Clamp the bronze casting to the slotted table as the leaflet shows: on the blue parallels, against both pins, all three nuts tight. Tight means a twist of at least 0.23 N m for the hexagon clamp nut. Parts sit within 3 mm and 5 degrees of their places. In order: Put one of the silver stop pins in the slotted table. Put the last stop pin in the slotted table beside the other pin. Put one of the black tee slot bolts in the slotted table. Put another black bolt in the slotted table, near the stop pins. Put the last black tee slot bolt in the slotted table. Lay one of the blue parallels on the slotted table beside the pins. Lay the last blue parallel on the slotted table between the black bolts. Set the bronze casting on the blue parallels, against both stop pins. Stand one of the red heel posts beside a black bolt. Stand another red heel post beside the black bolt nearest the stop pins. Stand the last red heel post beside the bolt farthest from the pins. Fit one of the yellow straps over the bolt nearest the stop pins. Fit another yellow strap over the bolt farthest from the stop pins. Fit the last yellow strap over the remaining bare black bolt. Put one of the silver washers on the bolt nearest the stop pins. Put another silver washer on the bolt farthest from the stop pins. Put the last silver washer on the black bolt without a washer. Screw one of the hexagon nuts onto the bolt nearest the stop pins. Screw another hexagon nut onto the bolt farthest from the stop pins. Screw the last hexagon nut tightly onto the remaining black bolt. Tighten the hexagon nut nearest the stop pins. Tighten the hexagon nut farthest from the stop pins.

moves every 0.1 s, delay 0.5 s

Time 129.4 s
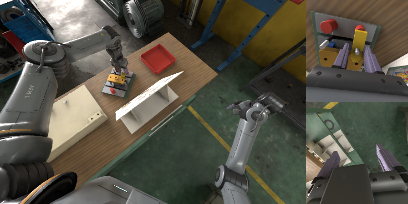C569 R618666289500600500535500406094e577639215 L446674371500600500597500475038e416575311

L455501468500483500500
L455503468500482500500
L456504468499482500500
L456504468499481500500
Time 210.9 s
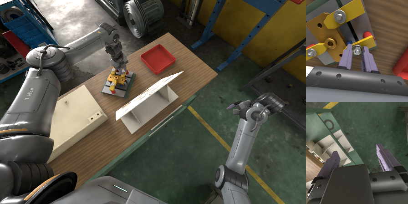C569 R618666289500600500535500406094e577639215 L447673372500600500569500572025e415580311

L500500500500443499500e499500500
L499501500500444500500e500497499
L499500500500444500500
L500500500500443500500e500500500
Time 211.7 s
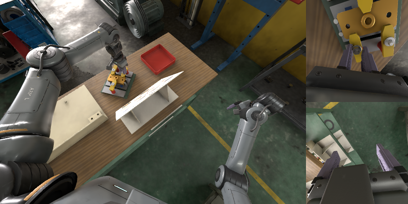C569 R618666289500600500535500406094e577638215 L447673372500600500424500565025e416579311

L500500500500500499500
hold
L500500500500500500475
hold
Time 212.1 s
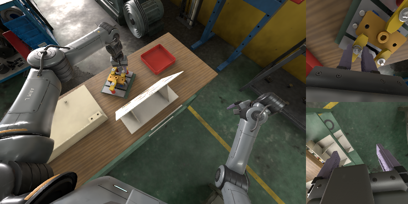C569 R618666289500600500535500406094e577638215 L447672372500600500401500488025e416580311

L500500500
hold
hold
hold
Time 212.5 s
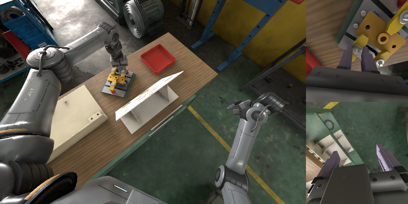C569 R618666289500600500535500406094e577638215 L447672372500600500401500486025e415580310

L500500500500504500500
L500500500500524500500
L500500500500546500500e501490501
L500500500500555500500
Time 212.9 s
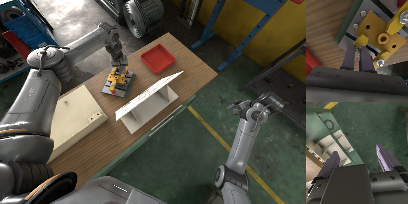C569 R618666289500600500535500406094e577638215 L447672372500600500401500486017e415580310

L500500500500557500500
L500500500500557500500
L500500500500556501500
L500500500500557501500e504488501
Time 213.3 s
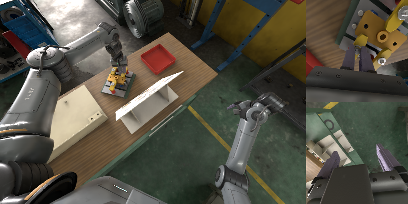C569 R618666289500600500535500406094e577638215 L447672372500600500400500502016e415580311

L500500500500557500500
L500500500500557500500
L500500500501557500500
L500500500500556500500
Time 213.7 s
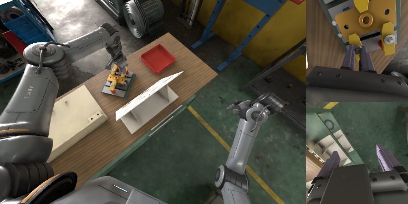C569 R618666289500600500535500406094e577639215 L447673372501600500437501577016e416576311

L499500500500556500500e501497501
L500500500500557500500e500502501
L500500500500557500500e500502501
L500500500500557500500e500501500
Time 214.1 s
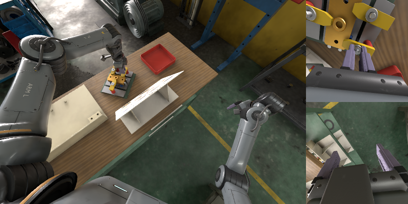C569 R622668291500600500535500407094e582641217 L452674374500600500519500598016e422573314

L500500500500557500500
L499500500500556500500e499500499
L499500500500557500500e498503499
L499501500500557500500
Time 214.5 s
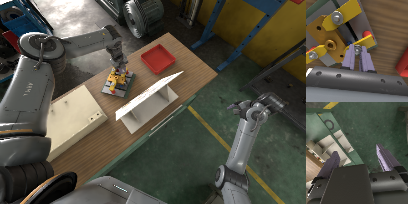C569 R618666289500600500535500406094e577638215 L447673372500600500587500549016e418569312

L500500500500557500500e500499499
L500500500500557500500e499503500
L500500500500557500500e499502499
L500500500500557500500
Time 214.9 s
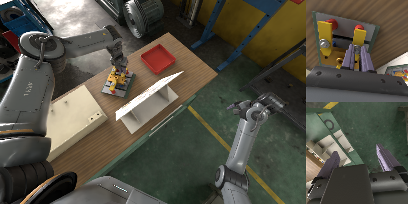C569 R618666289500600500535500406094e577639215 L447673372500600500597500475016e418569312

L500500500500553500500
L500500500500533500500
hold
hold
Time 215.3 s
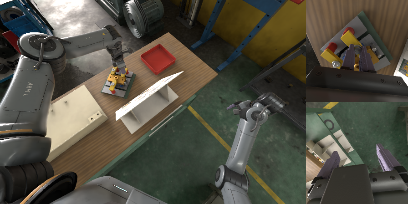C569 R618666289500600500535500406094e577638215 L447673372500600500533500406016e418569312

L500500500500500500500
L500500500500500500512
hold
hold
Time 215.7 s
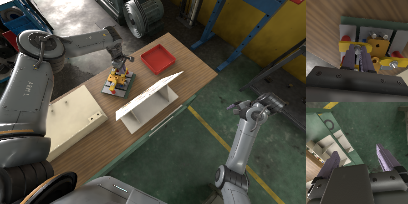C569 R618666289500600500535500406094e577639215 L447673372500600500463500407016e419567312

hold
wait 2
L500499500
L499493500
L496486498500499500500
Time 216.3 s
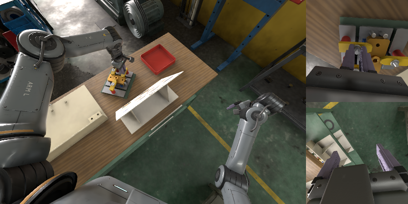C569 R618666289500600500535500406094e577639215 L447673372500600500462500407024e419567312

L485486493500495500500
L473491486500490500500
L462499480500485500500
L455503477500481500500e449504483
L452505475499479500500e449508480
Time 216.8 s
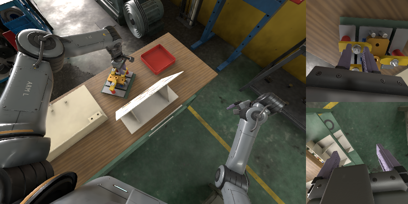C569 R618666289500600500535500406094e577639215 L447673372500600500462500407028e418566312

L452505475499478500500e453505478
L453505476500476500500e458504475
L453505476500474500500e461504473
L453505475500473500500e464504471
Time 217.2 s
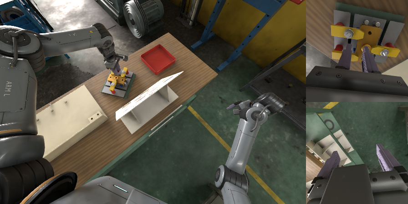C569 R618666289500600500535500406094e577639215 L436668366500600501476501403028e404562309

L454505475500473500500
L453506475500472500500
L453506476500471500500
L453505475499471500500
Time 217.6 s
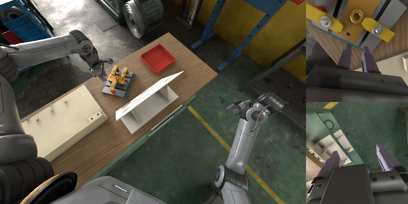C569 R618666289500600500535500406094e577639215 L415670355500600500510500401028e383565298

L452505475499470500500
L453505476500470500500
L453505476500470500500
L453505476500469500500
